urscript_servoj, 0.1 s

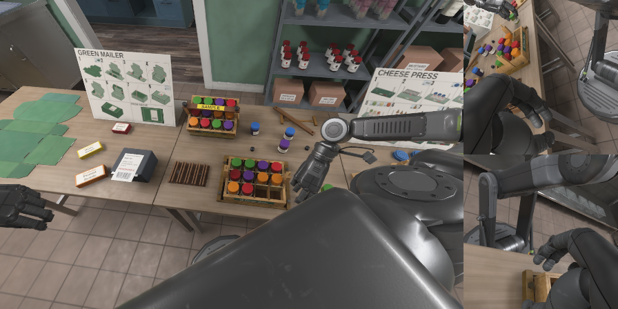R joints 56 98 -94 125 115 -63 -112, 139 -346 909, -1 3 -100, -51 86 3, 46, tips 15 16 124, 24 78 125, 6 77 125, -10 40 66, -22 39 59. L joints 115 75 -122 105 -48 77 90, 333 319 1048, 0 0 -100, 33 94 0, 10, tips 15 -34 125, 24 -60 125, 6 -59 125, -10 -40 66, -21 -39 59. Torso joints 379. Base. Head -27 56. Camera 53 -32 1459, 50 -25 -83, -45 -89 0
servoj([0.9758, 1.7172, -1.6447, 2.1758, 1.9989, -1.1017, -1.9502]) # right
rq_move(132) # right
set_thumb([0.015, 0.016, 0.124]) # right
set_index([0.024, 0.078, 0.125]) # right
set_middle([0.006, 0.077, 0.125]) # right
set_ring([-0.010, 0.040, 0.066]) # right
set_little([-0.022, 0.039, 0.059]) # right
servoj([2.0015, 1.3020, -2.1367, 1.8241, -0.8411, 1.3445, 1.5789]) # left
rq_move(227) # left
set_thumb([0.015, -0.034, 0.125]) # left
set_index([0.024, -0.060, 0.125]) # left
set_middle([0.006, -0.059, 0.125]) # left
set_ring([-0.010, -0.040, 0.066]) # left
set_little([-0.021, -0.039, 0.059]) # left
set_torso([0.379])
set_base([0.000, 0.000, 0.0000])
set_head([-0.4717, 0.9770])

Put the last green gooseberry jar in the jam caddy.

servoj([1.0422, 1.7861, -1.7086, 2.0691, 2.0174, -1.2312, -2.1581]) # right
set_little([-0.021, 0.039, 0.059]) # right
servoj([2.0035, 1.3020, -2.1358, 1.8244, -0.8410, 1.3463, 1.5806]) # left
rq_move(228) # left
set_thumb([0.015, -0.035, 0.125]) # left
set_torso([0.378])
set_base([0.000, 0.000, 0.0002])
